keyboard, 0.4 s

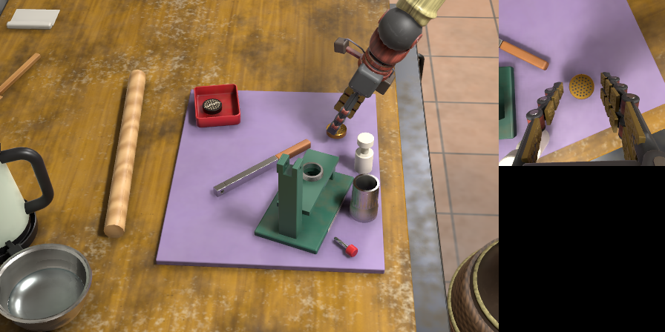R 162 1159 1371, -35 92 17, 43 0 90, 59. Camera 1224, -2 69 73, 100 3 0

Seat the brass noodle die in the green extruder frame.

> f16 x27
